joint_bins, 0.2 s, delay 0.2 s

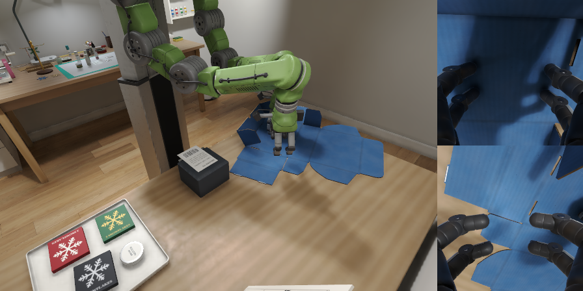R joints 0 2 49 52 138 136 16, 530 -165 85, -5 15 -99, -42 90 16, 42, tips 18 -29 130, 18 28 131, -18 29 130, -18 -29 131. L joints -21 6 13 86 132 132 63, 467 50 17, 1 0 -100, 0 100 0, 80, tips 18 48 147, 18 -48 146, -18 -48 147, -18 48 146. Torso joints 752. Base. Camera 666 -798 554, -40 70 -59, 89 46 -6

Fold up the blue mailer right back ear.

131 145 102 126 149 103 168 85 128 128 128 128 128 128 128 128 128 128 128 128 128 128 128 128 128 128 128 167 128 128 128 128 128 128 128 128 128 128 128 128 128 128 128 128
